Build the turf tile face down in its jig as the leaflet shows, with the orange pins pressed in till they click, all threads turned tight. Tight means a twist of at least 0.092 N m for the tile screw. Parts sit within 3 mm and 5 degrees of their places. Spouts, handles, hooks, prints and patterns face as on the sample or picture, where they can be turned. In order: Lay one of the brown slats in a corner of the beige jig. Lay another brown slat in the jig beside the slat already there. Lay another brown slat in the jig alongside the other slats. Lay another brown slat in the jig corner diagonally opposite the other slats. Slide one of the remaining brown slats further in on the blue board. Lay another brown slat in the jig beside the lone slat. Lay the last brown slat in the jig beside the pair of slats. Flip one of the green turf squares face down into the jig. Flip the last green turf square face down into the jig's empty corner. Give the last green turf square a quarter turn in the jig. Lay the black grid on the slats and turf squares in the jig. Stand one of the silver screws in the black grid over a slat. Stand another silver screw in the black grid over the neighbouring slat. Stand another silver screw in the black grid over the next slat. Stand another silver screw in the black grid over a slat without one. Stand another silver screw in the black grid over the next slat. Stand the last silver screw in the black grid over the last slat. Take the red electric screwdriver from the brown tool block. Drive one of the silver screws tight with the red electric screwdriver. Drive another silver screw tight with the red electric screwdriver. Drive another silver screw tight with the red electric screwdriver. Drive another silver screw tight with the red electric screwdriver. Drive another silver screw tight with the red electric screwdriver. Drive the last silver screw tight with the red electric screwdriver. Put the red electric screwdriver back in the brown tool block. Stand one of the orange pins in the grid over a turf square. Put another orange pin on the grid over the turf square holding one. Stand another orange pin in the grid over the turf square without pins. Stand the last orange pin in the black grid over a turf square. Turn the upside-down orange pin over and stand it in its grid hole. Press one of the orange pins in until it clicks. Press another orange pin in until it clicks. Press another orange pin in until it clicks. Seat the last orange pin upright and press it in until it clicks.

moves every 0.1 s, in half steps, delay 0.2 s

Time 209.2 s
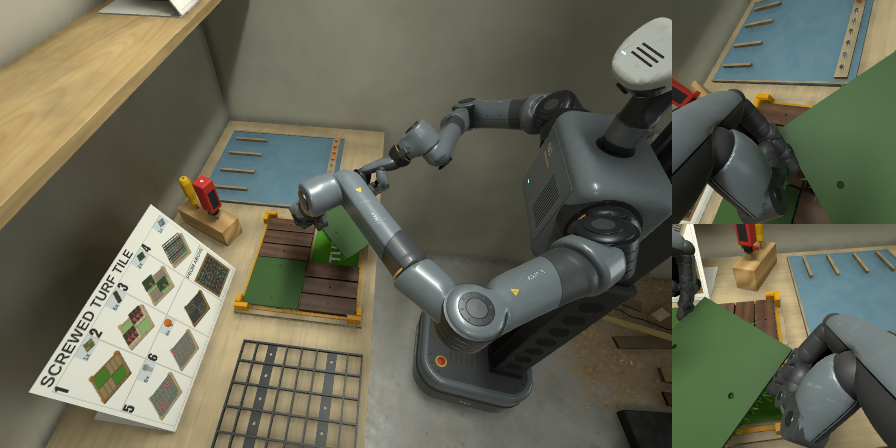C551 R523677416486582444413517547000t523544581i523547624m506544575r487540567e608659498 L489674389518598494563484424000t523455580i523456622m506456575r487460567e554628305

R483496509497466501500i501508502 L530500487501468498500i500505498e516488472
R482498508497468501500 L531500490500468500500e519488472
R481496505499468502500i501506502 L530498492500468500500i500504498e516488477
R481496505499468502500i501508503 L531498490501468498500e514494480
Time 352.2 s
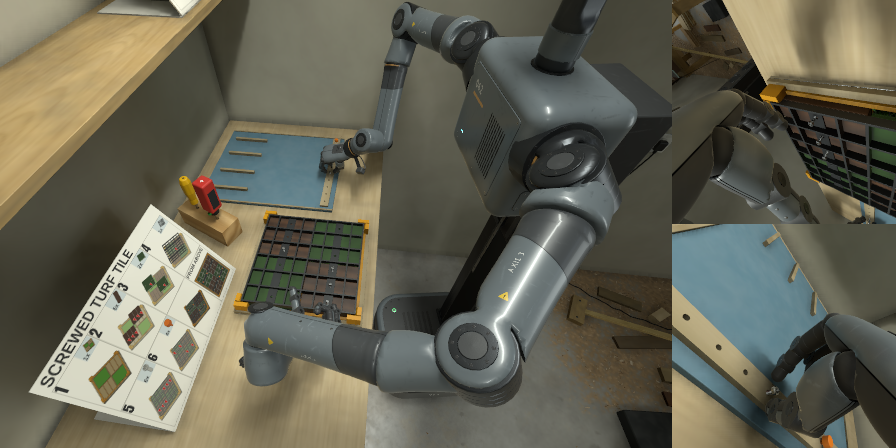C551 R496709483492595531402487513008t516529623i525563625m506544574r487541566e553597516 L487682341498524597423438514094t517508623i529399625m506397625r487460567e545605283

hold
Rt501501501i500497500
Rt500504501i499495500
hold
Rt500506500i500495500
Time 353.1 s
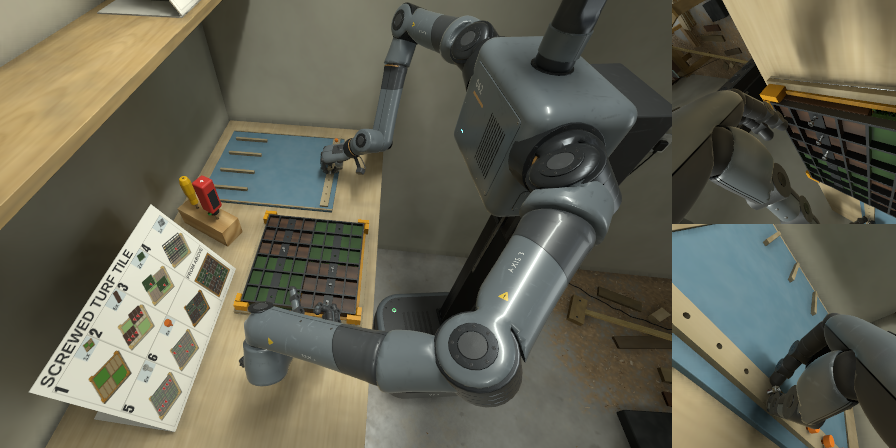C551 R496710483492595531402488513000t517534624i524558625m506544574r487541566e553597516 L487682341498524597423438514094t517508623i529399625m506397625r487460567e545605283

Rm500500498r500500498
Rm500500497
Rr500500498
hold
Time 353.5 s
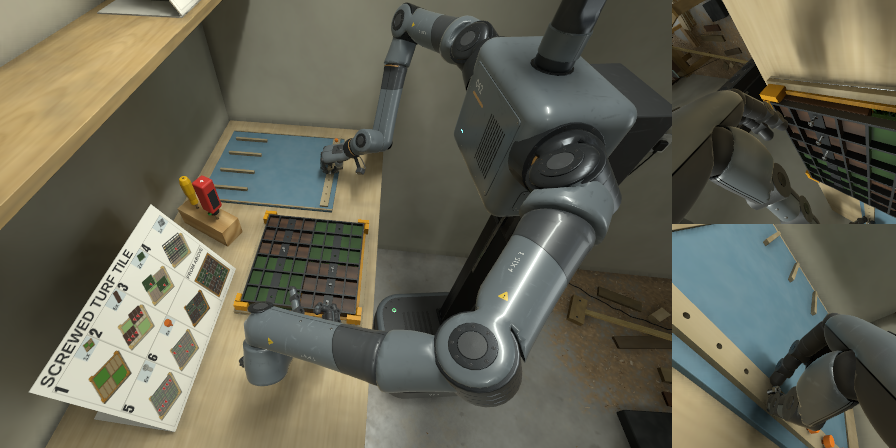C551 R496710483492595531402488513000t517534624i524558625m506544573r487541565e553598516 L487682341498524597423438514094t517508623i529399625m506397625r487460567e545605283

hold
R501490498
R501478498
R499462495m500500499
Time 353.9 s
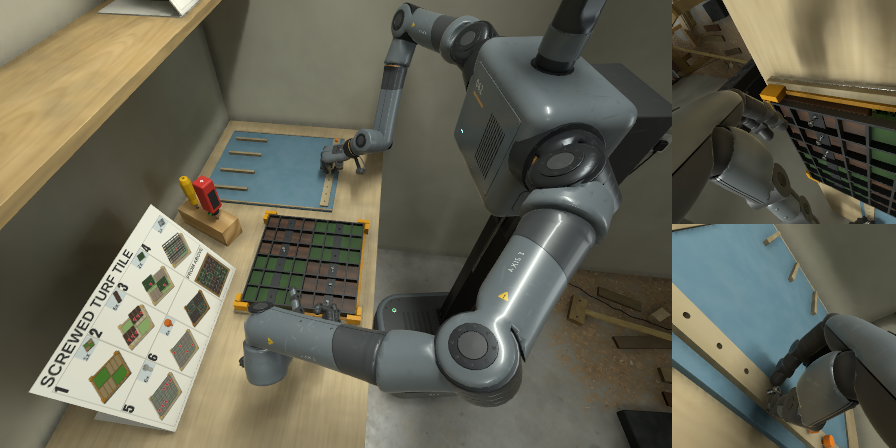C551 R497710483492595531402488513000t517534624i524558625m506544572r487541563e553598516 L487682341498524597423438514094t517508623i529399625m506397625r487460567e545605283

R493450484
R480448454
R469456422e462506482
R461472404e442526469
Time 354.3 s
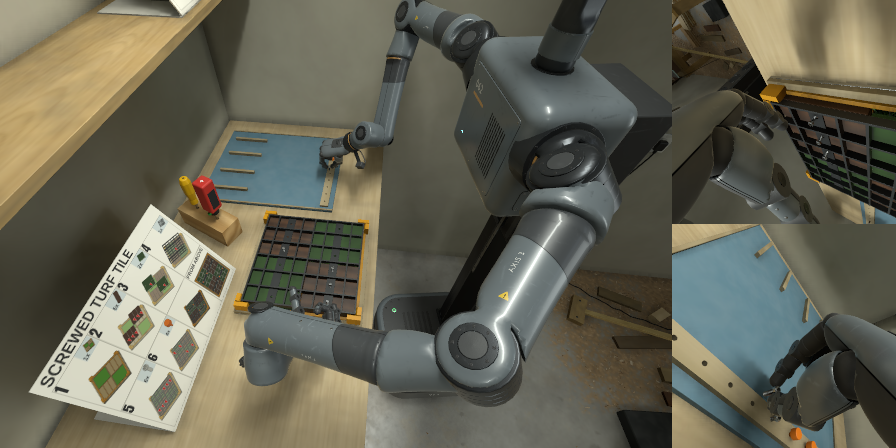C551 R495701480492595531402487513000t517535623i524557625m506544571r487541563e555593517 L487682341498524597423438514094t517508623i529399625m506397625r487460567e545605283

R457486399e435538460
R458496397499500502500e433542452
R461498396e434544443
R461498399e438542439
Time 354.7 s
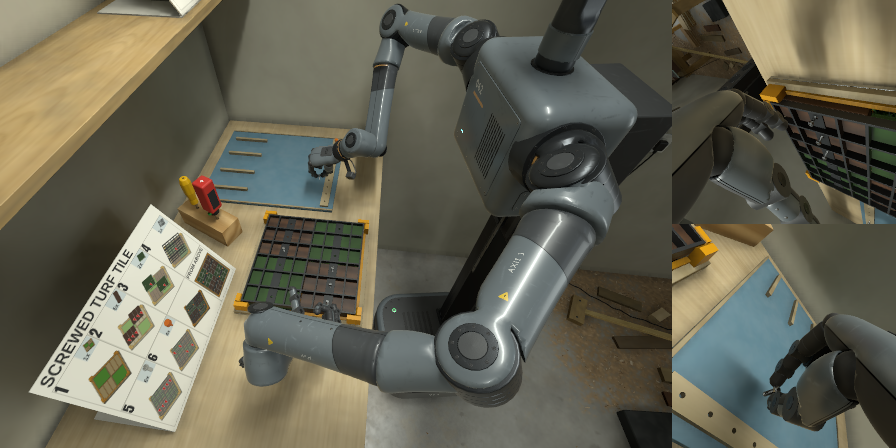C551 R487696460492595531402487513000t517535623i524557625m506544571r487541563e544598511 L487682341498524597423438514094t517508623i529399625m506397625r487460567e545605283

R461500399499500502500e442542432
R460500398e447540428
R460498398e452536424
R460498398499500502500e456532417
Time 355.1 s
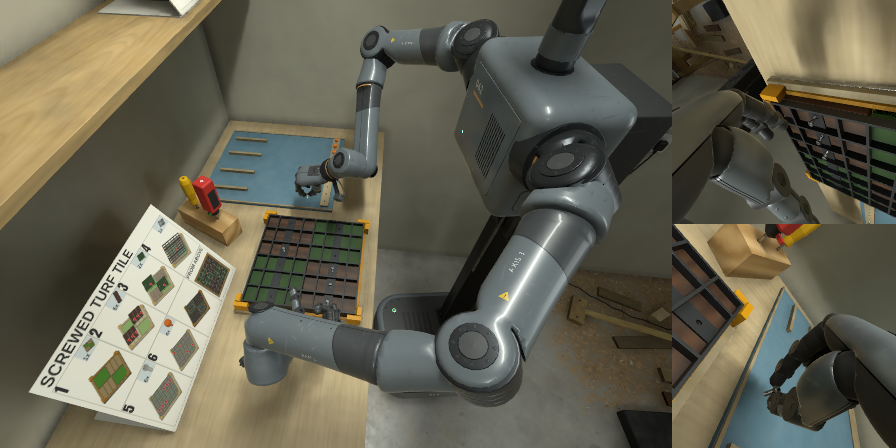C551 R478696438491595531402486513000t517535623i524557625m506544571r487541563e531607498 L487682341498524597423438514094t517508623i529399625m506397625r487460567e545605283

R460500401e461528415
R467510409e471528418
R474518425e480526426
R483522446
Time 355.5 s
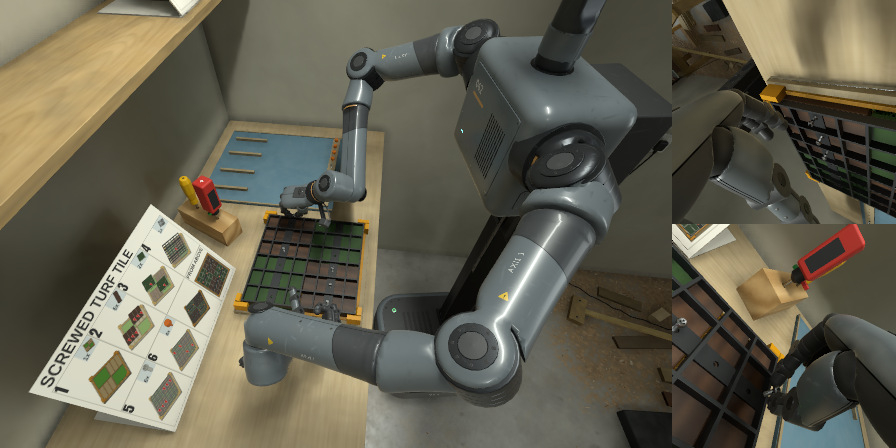C551 R469696416490595531402485514000t517535623i524557625m506544571r487541563e521614480 L487682341498524597423438514094t517508623i529399625m506397625r487460567e545605283

R491524467499500502500
R496516486
R499504497
hold
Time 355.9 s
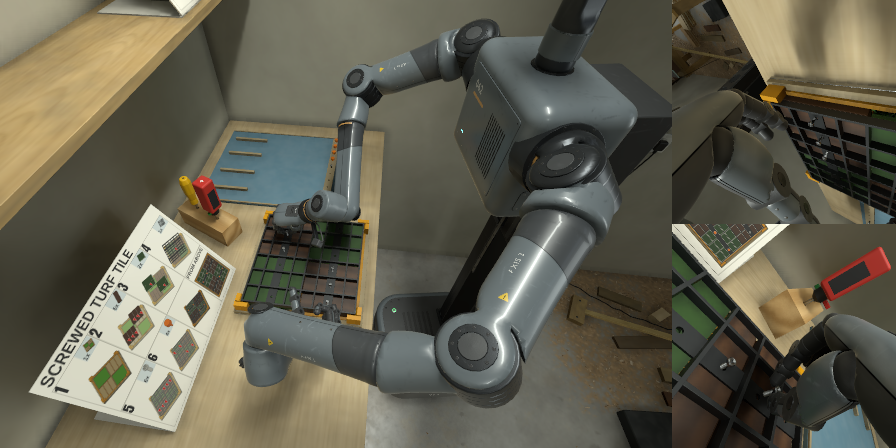C551 R465701405489595531402485514000t517535623i524557625m506544571r487541563e518619467 L487682341498524597423438514094t517508623i529399625m506397625r487460567e545605283

hold
R502502501
R501506503
R501506503502500501500
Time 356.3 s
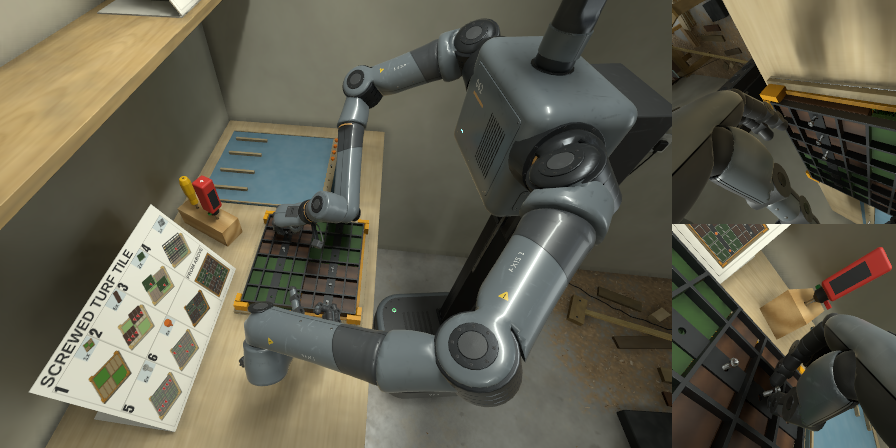C551 R465701405489595530402484514000t517535623i524557625m506544571r487541563e518619467 L487682341498524597423438514094t517508623i529399625m506397625r487460567e545605283

R499506502
R499506502
R501504503
R501502503503500499500
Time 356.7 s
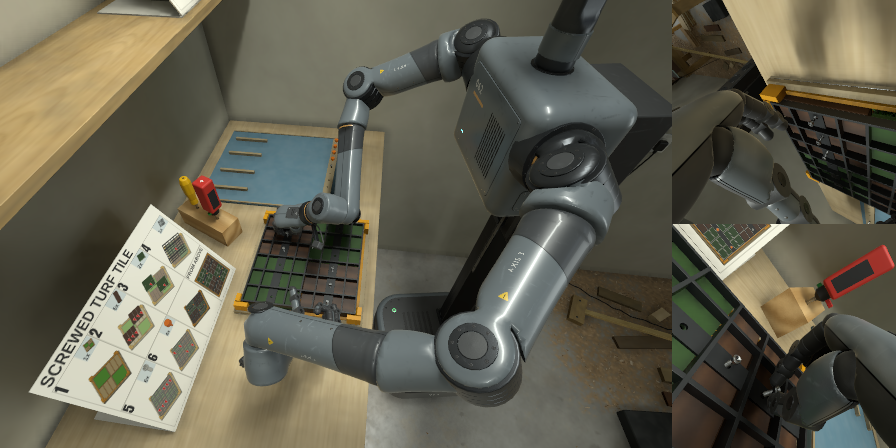C551 R465702406489594531402484513000t517535623i524557625m506544571r487541563e518620467 L487682341498524597423438514094t517508623i529399625m506397625r487460567e545605283

hold
R500500500500500500500
hold
hold
R501498498
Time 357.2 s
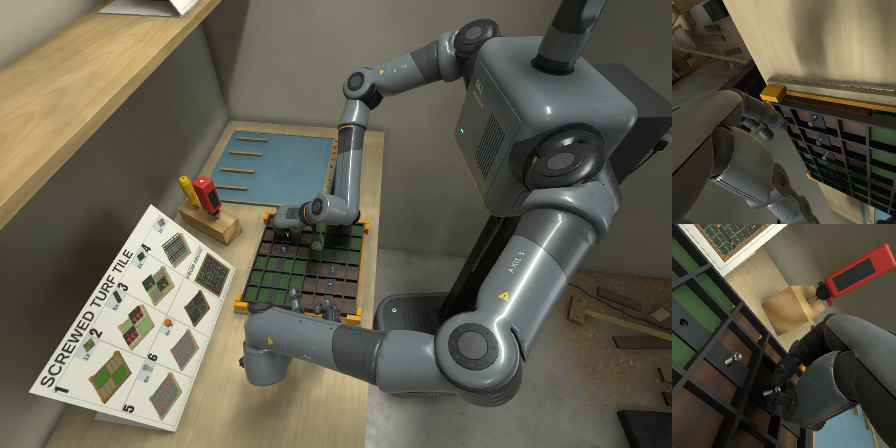C551 R465703406489594532402484513000t517535623i524557625m506544571r487541563e519620466 L487682341498524597423438514094t517508623i529399625m506397625r487460567e545605283

R499500497
hold
R500502500
R502504501
R502504501
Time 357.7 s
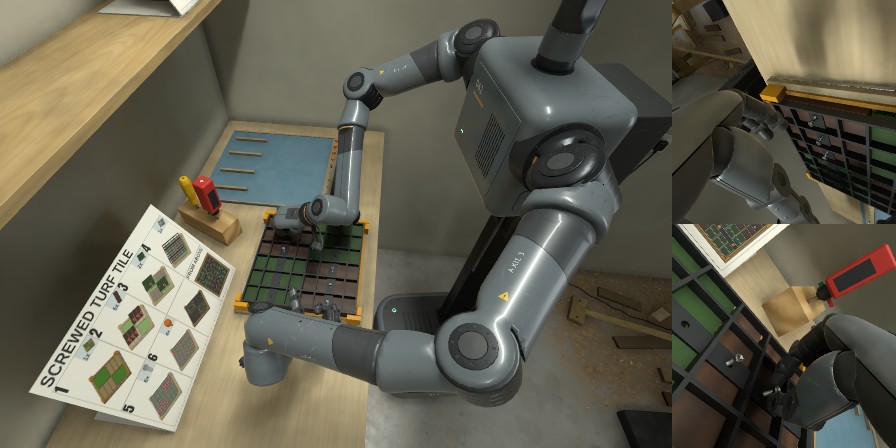C551 R465703406489594532402484513000t517535623i524557625m506544571r487541563e519620466 L487682341498524597423438514094t517508623i529399625m506397625r487460567e545605283

R500502500
hold
hold
R500502500
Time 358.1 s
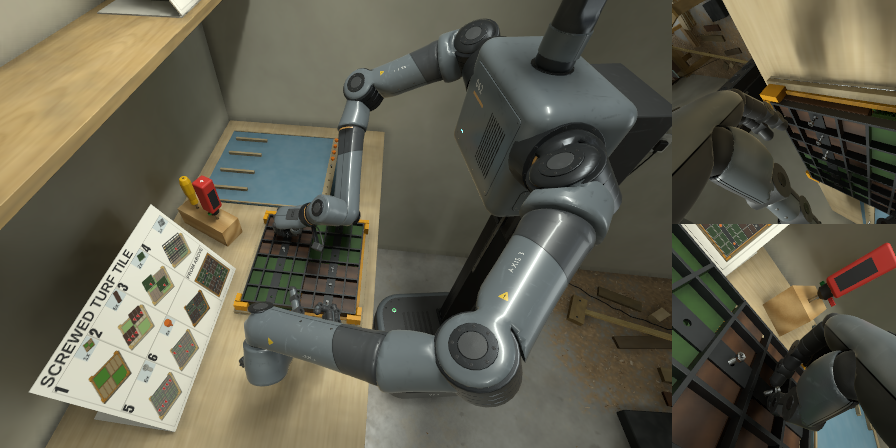C551 R465703406489594532402484513000t517535623i524557625m506544571r487541563e519621466 L487682341498524597423438514094t517508623i529399625m506397625r487460567e545605283

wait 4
Rt499502500
R500498500
R500496500
hold
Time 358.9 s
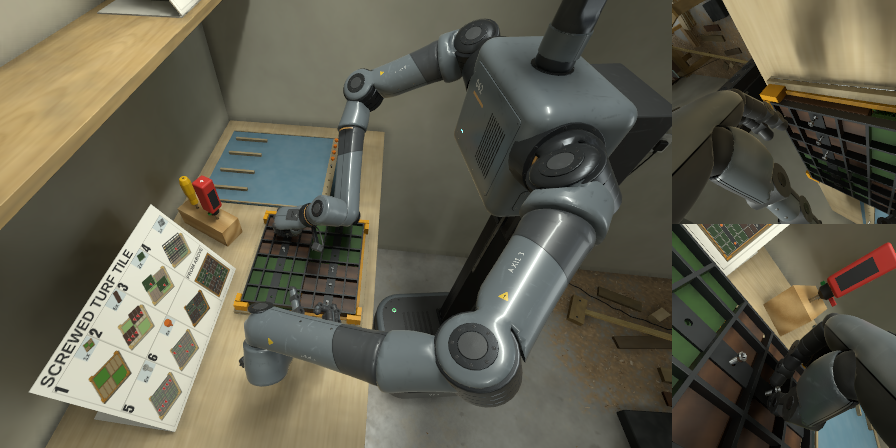C551 R465704406489594532402484513000t516535623i524557625m506544571r487541563e519621466 L487682341498524597423438514094t517508623i529399625m506397625r487460567e545605283

hold
hold
R501482503t501501500i500499500
R506468510t501500500i500501500
R516464540t500499500e500470548
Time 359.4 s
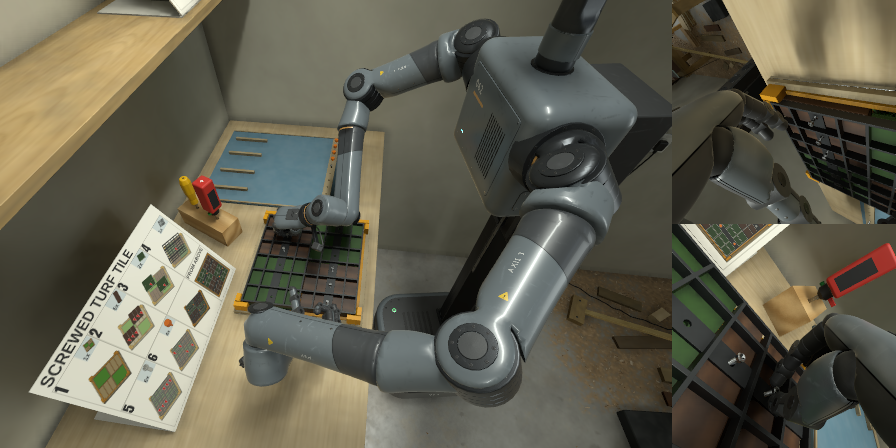C551 R465703406489594532402484513000t516535624i524556625m506544571r487541563e519621466 L487682341498524597423438514094t517508623i529399625m506397625r487460567e545605283

R527470573t500493500i501507500m500500502r500500501e510464575
R533482595t500494500m500500503r500500502e523468587
R536492602499500497500m500500503r500500503e535472587
R538498603m500500502e542470584
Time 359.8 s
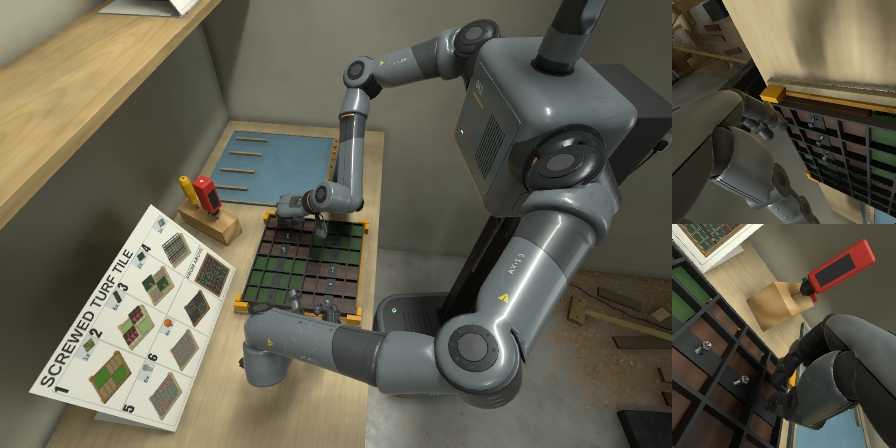C551 R468696414489594532402484513000t516534624i524558624m506544571r487541564e519615476 L487682341498523597423438514094t517508623i529399625m506397625r487460567e545605283

R537500600501500498500e545466579
R537502600m500500501e549466572
R537500600e553462568
R539500601e556458563
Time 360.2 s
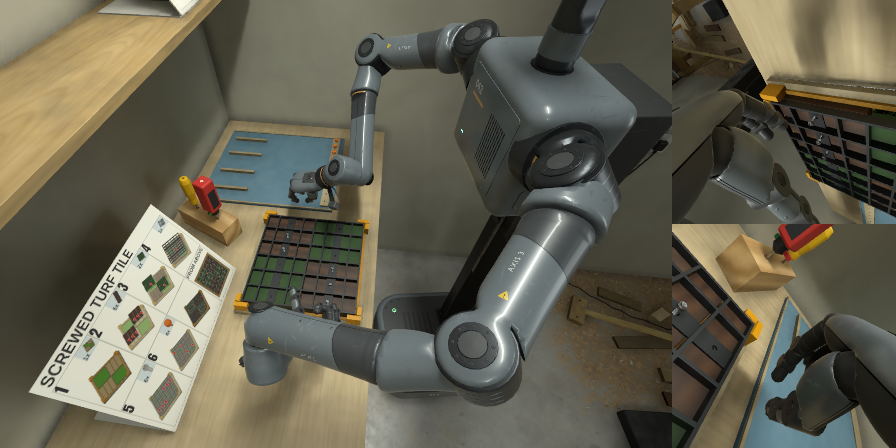C551 R476695436490594531402485513007t516530624i525563624m506544574r487541566e528609494 L487682341498524597423438514094t517508623i529399625m506397625r487460567e545605283

R538500603501500498500
R538502603
R537500600
R537502600
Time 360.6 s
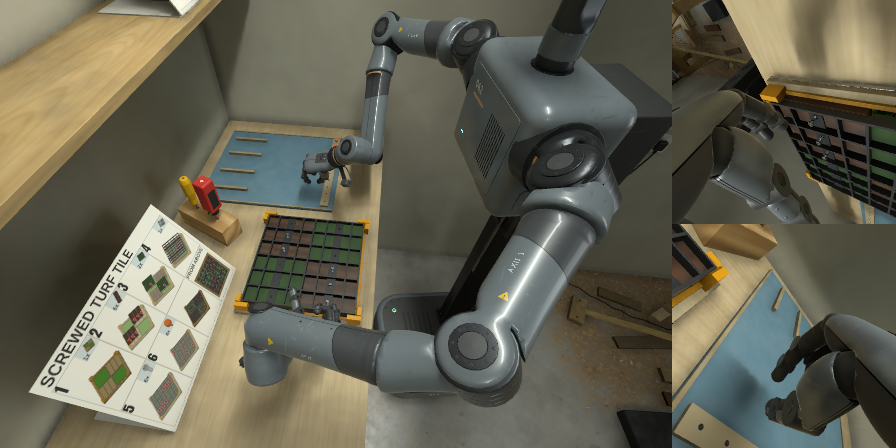C551 R485695458491594531402486513007t516530624i525563624m506544575r487541566e540600508 L487682341498524597423438514094t517508623i529399625m506397625r487460567e545605283

R537508600499500497500
R535520596e545464522
R530530584
R518534552
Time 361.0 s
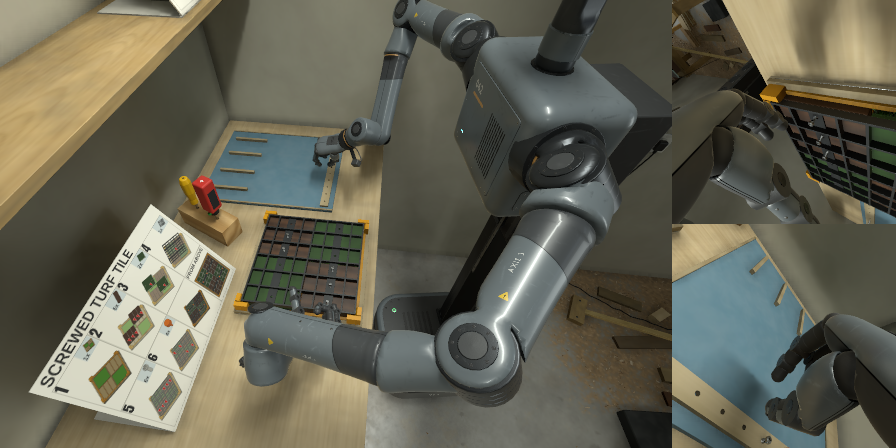C551 R493696480492595531402487513007t516530624i525563624m506544575r487541566e555591517 L487682341498524597423438514094t517508623i529399625m506397625r487460567e545605283

R509534521
R501522503
hold
hold
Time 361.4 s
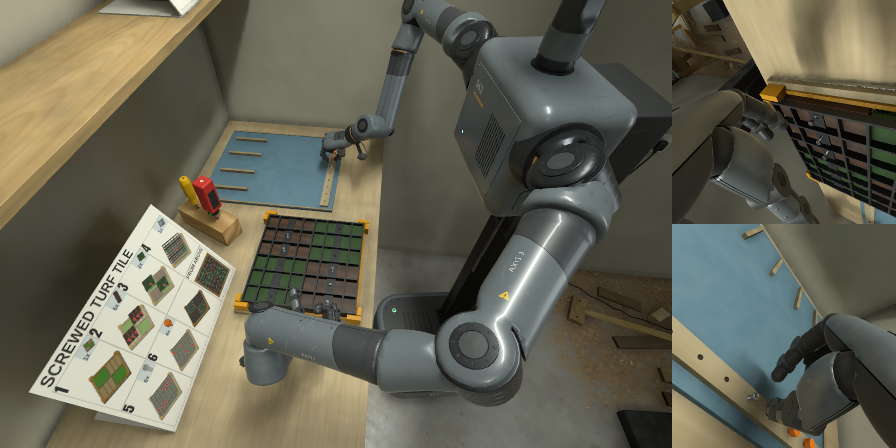C551 R498703492492595531402488513007t516530624i525563624m506544575r487541566e559589519 L487682341498524597423438514094t517508623i529399625m506397625r487460567e545605283

hold
R500508500
R499516502
R497520501
